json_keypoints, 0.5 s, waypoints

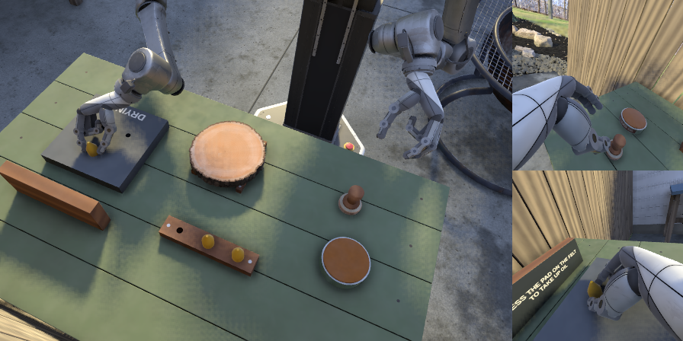R 666 -379 44, 70 16 -70, 21 -98 -1, 10, tips 16 33 133, 18 71 135, 7 48 68, -11 46 60. L 445 263 174, 66 -28 -70, -38 -92 0, 52, tips 13 -17 134, 26 -85 136, 7 -85 135, -11 -43 71. Base. Camera 999 162 791, -50 -18 -85, -41 91 4
{"right": {"points": [582.4, -397.8, 127.9, 663.1, -364.2, 44.3, 669.4, -393.9, 44.0], "thumb": [15.8, 33.1, 133.0], "index": [17.5, 71.1, 135.3], "middle": [6.9, 48.3, 67.9], "ring": [-10.7, 46.1, 60.5]}, "left": {"points": [365.7, 296.4, 257.7, 431.4, 230.2, 174.1, 458.8, 296.3, 173.9], "thumb": [13.1, -17.0, 134.1], "index": [25.7, -84.7, 135.6], "middle": [6.9, -84.8, 135.2], "ring": [-10.8, -43.1, 71.2]}, "base": [0.0, 0.0, 0.000]}

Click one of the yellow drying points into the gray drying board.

{"right": {"points": [582.2, -398.3, 128.6, 661.6, -358.7, 44.9, 670.8, -401.3, 44.8], "thumb": [14.2, 21.9, 133.3], "index": [17.0, 79.8, 135.3], "middle": [6.9, 47.3, 73.4], "ring": [-10.7, 45.1, 65.0]}, "left": {"points": [365.9, 296.2, 257.9, 431.6, 230.0, 174.3, 459.0, 296.1, 174.2], "thumb": [12.8, -16.4, 134.3], "index": [26.1, -84.7, 134.9], "middle": [6.4, -84.6, 135.1], "ring": [-10.9, -43.1, 71.4]}, "base": [0.7, -0.3, 0.000]}
